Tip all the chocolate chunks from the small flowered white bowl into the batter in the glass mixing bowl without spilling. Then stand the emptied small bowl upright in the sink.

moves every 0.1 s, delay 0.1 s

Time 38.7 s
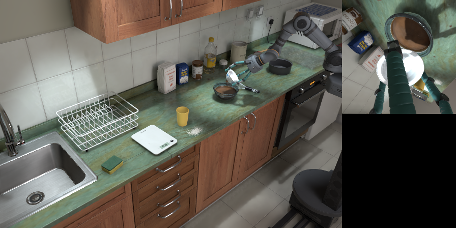C534 R602741717432571519568571482104e685638693

R525498497494500482500
R526499496494500482500
R525500497495501482500
R524500496495500482500
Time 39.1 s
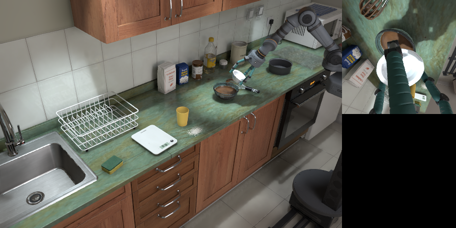C534 R612740715453587513584549477104e689634694

R522499496495500482500
R521499497495501482500
R518500498495501482500
R514500498495501483500
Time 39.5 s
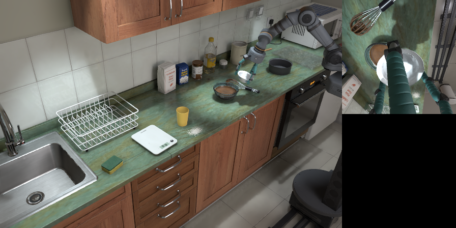C534 R622739714478597506594523475104e686636697

R510500497495501484500
R506501498496501488500
R503501499498500493500
R502500499499500497500
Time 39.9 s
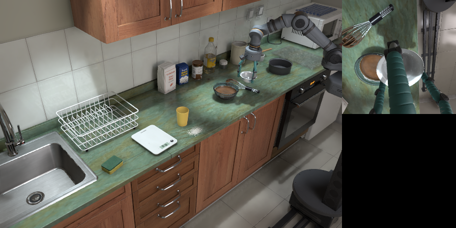C534 R625739713498600501596502474104e680644699

hold
R500500500
hold
hold
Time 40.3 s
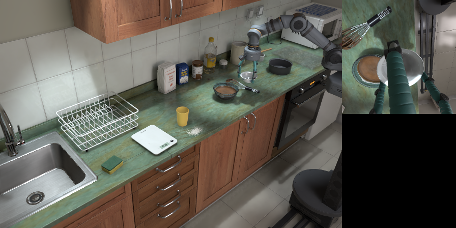C534 R626739713500600500596500474104e680644699

B500503499
B500508498
B500514498
B500521497
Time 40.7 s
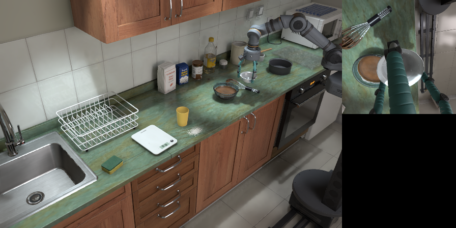C534 R624739712499600500596500473104e678644698

B500527495
B500533494
B499538493
B499543492
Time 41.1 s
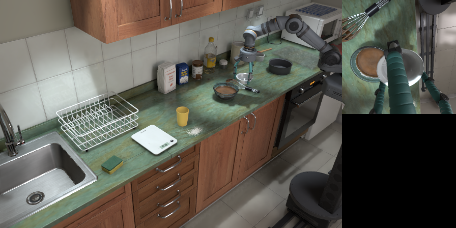C534 R615739707500600500596500472104e668644691

B499547491
B498552491
B498556490
B497560489
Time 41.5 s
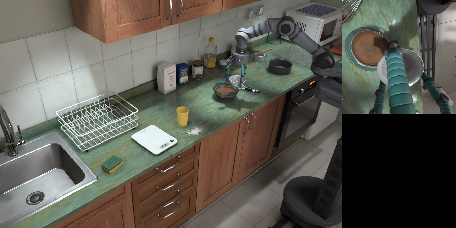C534 R601739697500600500595500469104e652644679

B496563488
B496567488
B495568488
B494570487
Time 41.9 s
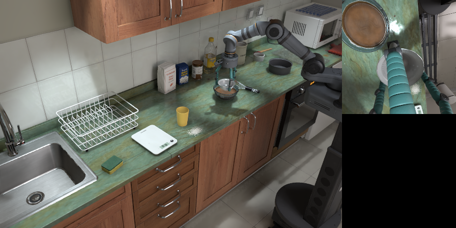C534 R581739684500600500594500466104e632644664

B494572487
B493573487
B491574486
B491573486
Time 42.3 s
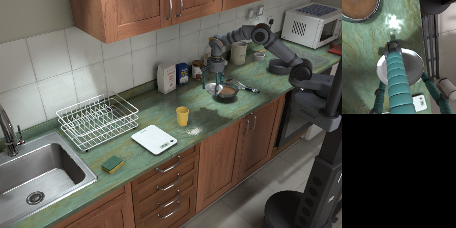C534 R560739670500600500593500462104e610644648

B491572487
B489572487
B489570487
B489568487
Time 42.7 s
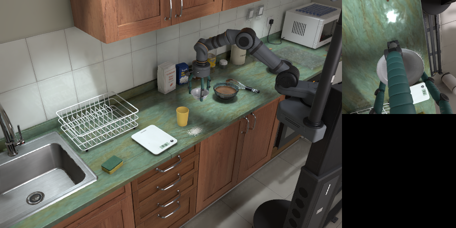C534 R539739655500600500591500458104e588644631

B489565488
B489563488
B488559489
B488556490
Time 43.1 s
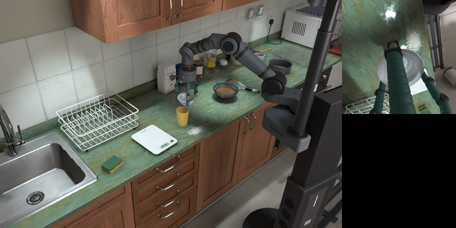C534 R520739642500600500589500455104e568644616

B490551491
B490546491
B490540492
B492536493
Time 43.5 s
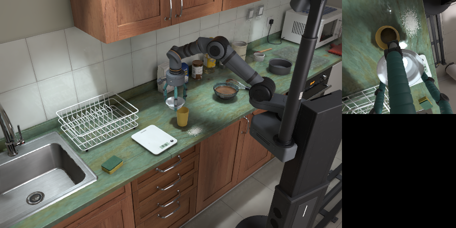C534 R505739632500600500588500453104e554645605

B493531494
B493526495
B495520497
B497514498
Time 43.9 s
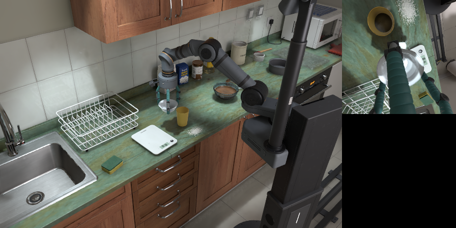C534 R496739626500600500587500451104e546644599

B498508498
B499504499
B499504499
B498508498
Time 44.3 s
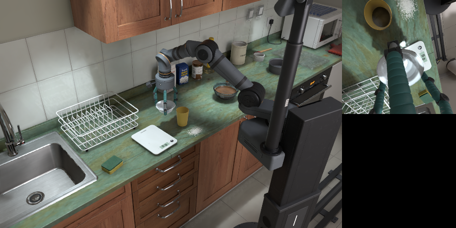C534 R494739624500600500587500451104e544644598

B496515497
B494522496
B493528495
B491532494
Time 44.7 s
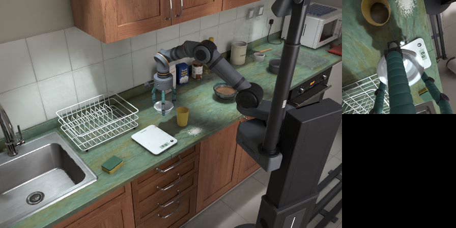C534 R490739621499600500587500450104e538644593

B489537493
B489542492
B487547491
R499501500500500499500 B485551490
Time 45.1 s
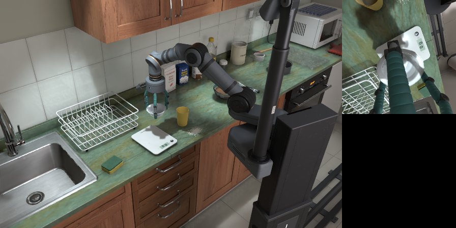C534 R479739613499600500585501448104e525644583

B484556489
B482558488
B480561488
R500499499 B480563488
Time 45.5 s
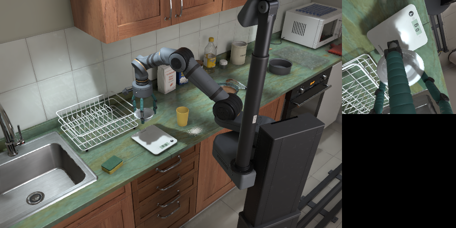C534 R462739601500600500584500445104e507645569

B478566487
B476567486
B475569486
B475569486
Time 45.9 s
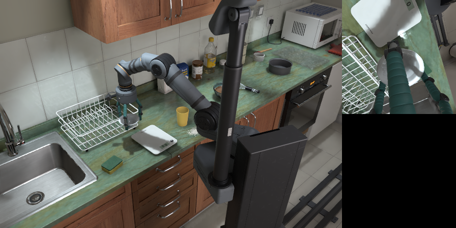C534 R443739587500600500581500442104e487645553

B474569486
B473569486
B472568487
B472567487
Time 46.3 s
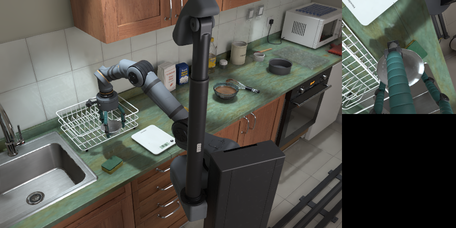C534 R423739571500600500579500439104e465645535

B473564487
B472562487
B472560487
B474557488
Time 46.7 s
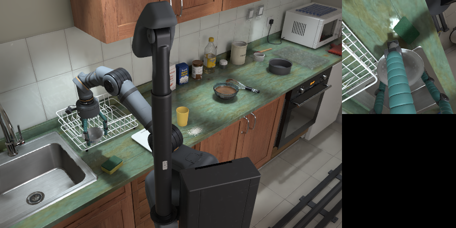C534 R404739556500600500576500436104e445645519

B475553489
B476549490
B478545490
B479541491
